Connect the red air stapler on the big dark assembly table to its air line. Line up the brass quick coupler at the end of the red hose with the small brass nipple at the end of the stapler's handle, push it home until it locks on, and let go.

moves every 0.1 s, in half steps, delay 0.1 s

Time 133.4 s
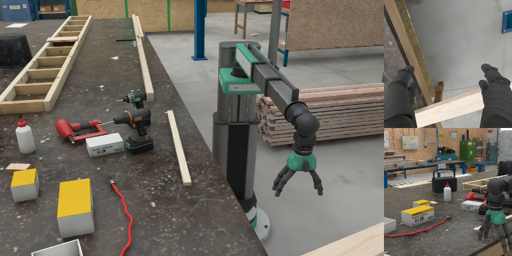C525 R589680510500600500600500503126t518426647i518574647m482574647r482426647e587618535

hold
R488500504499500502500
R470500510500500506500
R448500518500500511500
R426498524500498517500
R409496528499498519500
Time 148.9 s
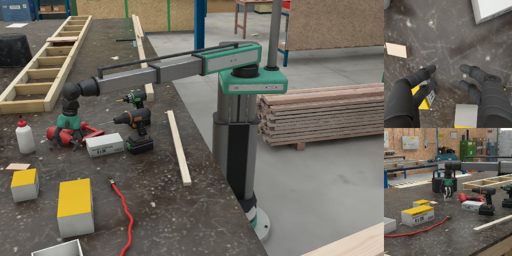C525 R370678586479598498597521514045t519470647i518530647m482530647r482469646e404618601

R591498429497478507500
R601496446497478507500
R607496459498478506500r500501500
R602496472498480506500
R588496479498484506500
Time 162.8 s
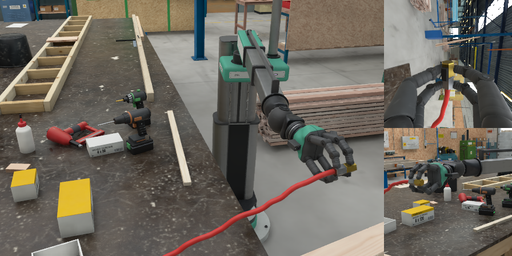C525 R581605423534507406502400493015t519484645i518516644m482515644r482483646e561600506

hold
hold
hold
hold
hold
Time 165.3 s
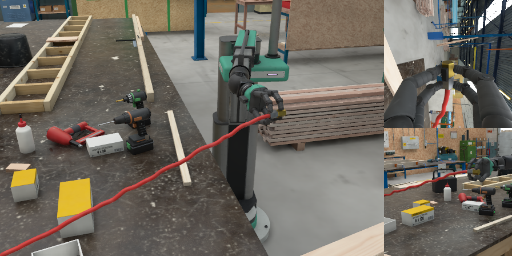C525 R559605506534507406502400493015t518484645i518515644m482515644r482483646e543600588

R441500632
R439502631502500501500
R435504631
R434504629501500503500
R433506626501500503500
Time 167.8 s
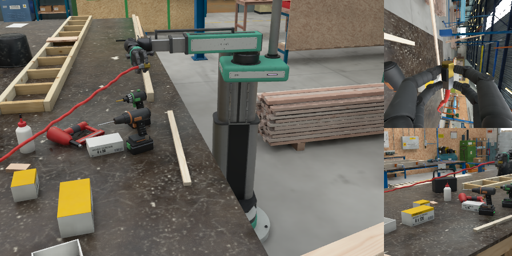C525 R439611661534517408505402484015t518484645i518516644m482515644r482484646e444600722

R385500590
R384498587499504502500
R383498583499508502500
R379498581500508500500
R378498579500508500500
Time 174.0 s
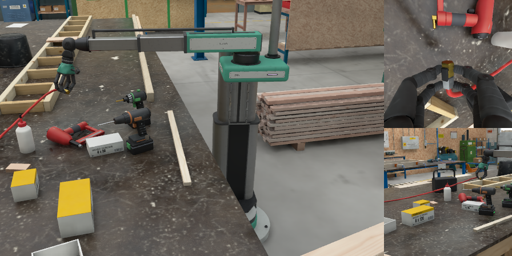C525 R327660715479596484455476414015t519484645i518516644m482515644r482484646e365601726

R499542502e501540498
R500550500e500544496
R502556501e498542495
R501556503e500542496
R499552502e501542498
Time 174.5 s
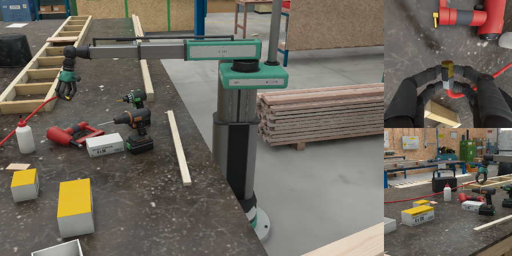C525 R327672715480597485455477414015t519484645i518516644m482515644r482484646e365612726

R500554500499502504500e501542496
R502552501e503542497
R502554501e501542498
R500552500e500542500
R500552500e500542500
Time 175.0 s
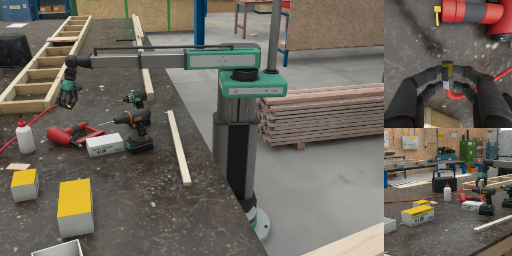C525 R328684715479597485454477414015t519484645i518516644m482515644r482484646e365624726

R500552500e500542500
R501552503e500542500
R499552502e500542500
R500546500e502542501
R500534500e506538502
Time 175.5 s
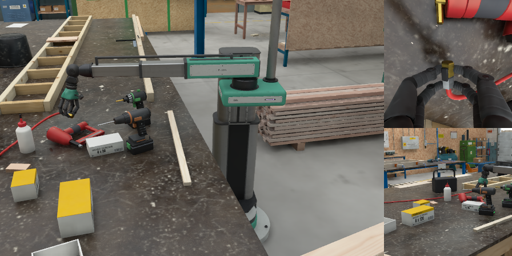C525 R327696715479597485454477414015t519484645i518516644m482515644r482484646e365637726

R502518501e504520501
hold
hold
hold
hold
R510500497
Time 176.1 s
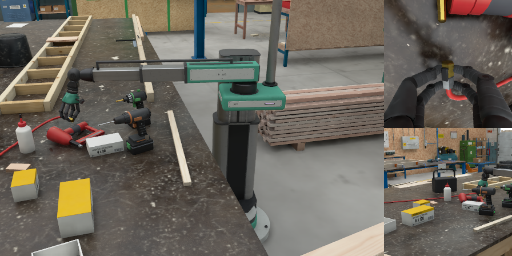C525 R327701715478596484454476414015t519484645i518516644m482515644r482484646e366642726

R522500494
R534500490
R539500490
R536500491
R529500492
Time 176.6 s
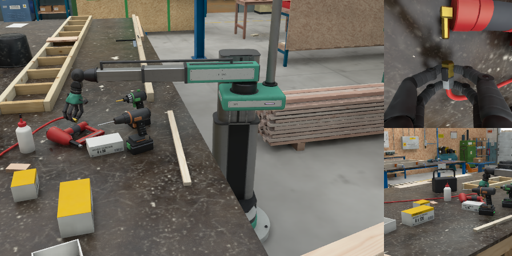C525 R334701713478596484455476414015t519484645i518516644m482515644r482484646e372642724

R522500494
R514500497
R507500498
hold
hold
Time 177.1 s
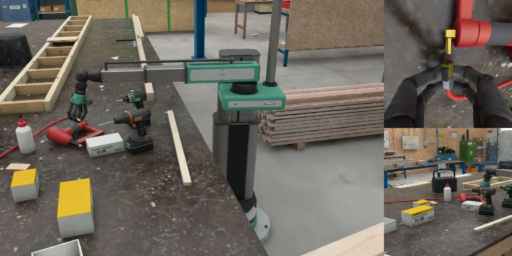C525 R339701711478596484455476414015t519484645i518516644m482515644r482484646e378642723

hold
R503500499
R505500498500502500500
R510500496500504500500
R511500494500504500500
R511500494
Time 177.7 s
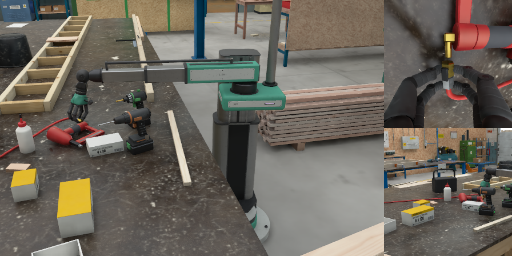C525 R341701711478596485453476415015t519484645i518516644m482515644r482484646e379642722

R509500495500504500500
R506500496
R504500495
R503500497
hold
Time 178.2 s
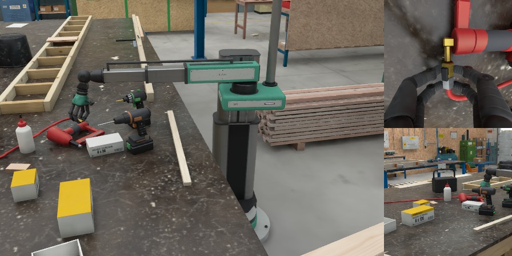C525 R342701709478596485452476415015t519484645i518516644m482515644r482484646e381642721

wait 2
R499498502
R497498503500502500500
R494500504500504500500
R495500507t499530483m500461476
hold
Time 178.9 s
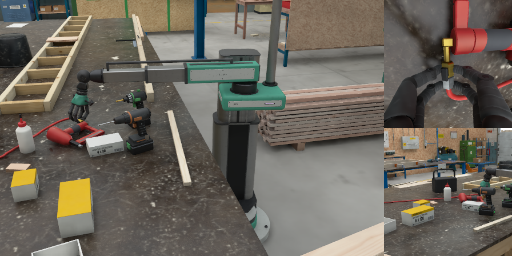C525 R342701710478596486451476416015t519484645i518515644m482516644r482484646e381642720

R499500504
hold
hold
R499500504498506499500
R498500506
R497500507500506500500
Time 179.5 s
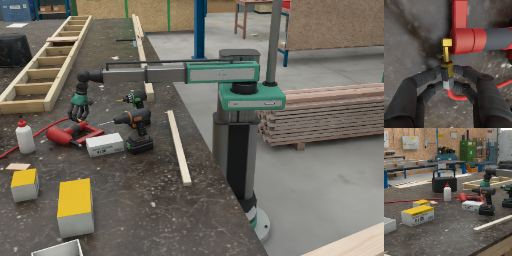C525 R341701710478596486450476417015t518484645i518515644m482516644r482485645e380642721

R497500507500508500500
hold
hold
hold
R499502502
R499510502e502510501
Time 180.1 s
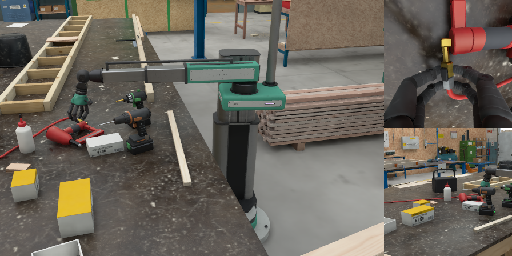C525 R341701711478596486449476417015t518483645i518515643m482516644r482485645e379642721

R499514502e501514503
R499510502e502510501
Rt501531482i500463478m500460475
hold
hold
R500500500500500500500
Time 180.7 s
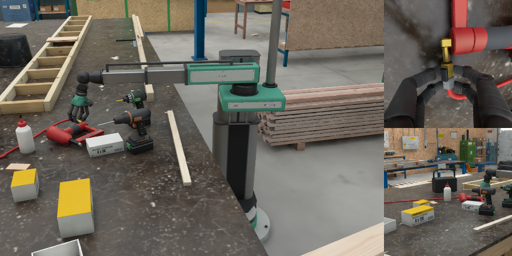C525 R341703711478596486449476418015t518484645i518515643m482516644r482485646e379644722

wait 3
Rt500530483i500464479m500461476r500540473
Rt500515493i500481492m500479491r500521490
Rt500499500i500499500m500499500r500500501
Rt500499500i500501500m500501500r500499500
Rt500498500i500502500m500502500r500498499
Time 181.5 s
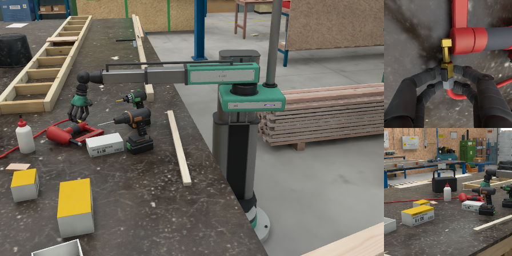C525 R341703711478596485449475417017t518482646i518515643m482517645r482483646e379644722

R500500500t500497500i500503500m500503500r500497499
Rt500492500i500509501m500508501r500490500
Rt500491500i500511502m500509501
Rt500494500i500508502m500507501
Rt500498501
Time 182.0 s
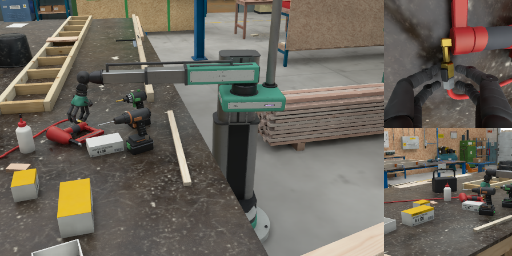C525 R341703711478596486449476418034t518474646i518524645m482525646r482475646e379644722

Ri500501501r500498500
Rt500500501i500501501m500501501
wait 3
R500490500e500490500
R500476500e500476500
R500462500e500464500
R500450500e502458501
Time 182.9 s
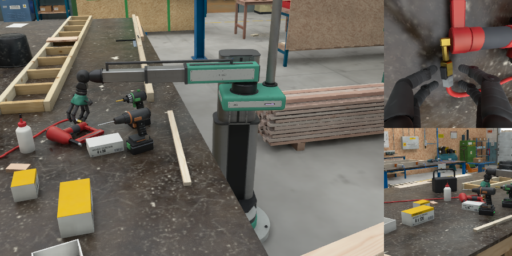C525 R341701711478596486449476418040t518472647i518529647m482529647r482472646e379642722

R500442500e507456505
R500444500e506458502
R500446500e502458501
R500448500e500458500
R500448500e500458500
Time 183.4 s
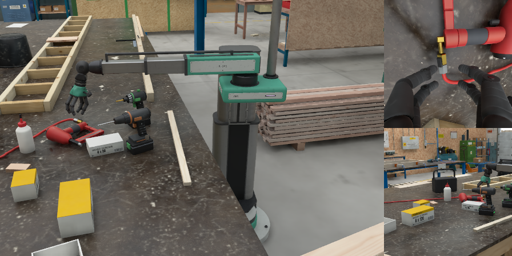C525 R341688711477596485449475418040t518472647i518529647m482529647r482472646e380629722

R500446500e500458500
R500452500e498458499
R500462500e494460498
R498480499e496480499
hold
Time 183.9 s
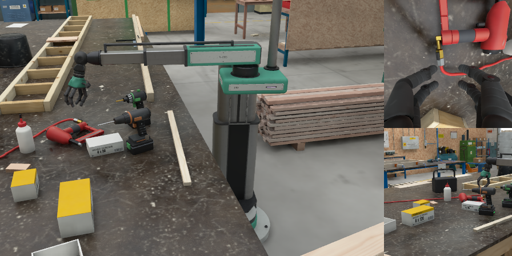C525 R341676711477596486449476418040t518472647i518529647m482529647r482472646e379617722

hold
hold
hold
hold
hold
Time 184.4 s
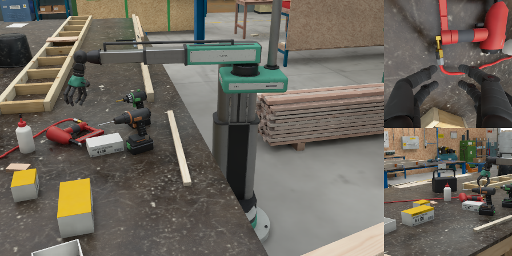C525 R340676711478596486449476418040t518472647i518529647m482529647r482472646e379616722

hold
hold
hold
hold
hold
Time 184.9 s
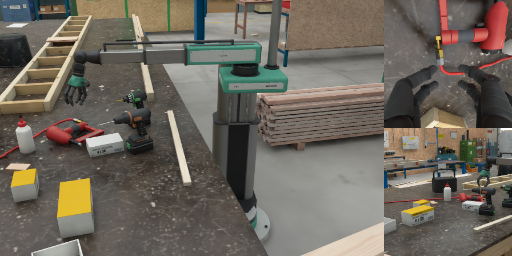C525 R340676711478596486449476418040t518472647i518529647m482529647r482472646e379616722

hold
hold
hold
hold
hold
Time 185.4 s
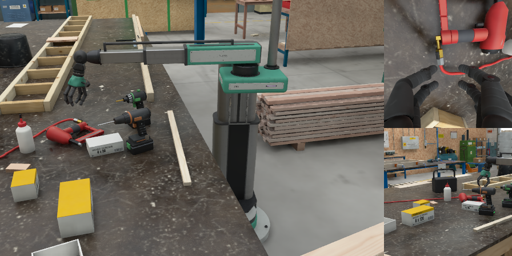C525 R340676711478596486449476418040t518472647i518529647m482529647r482472646e379616722

done
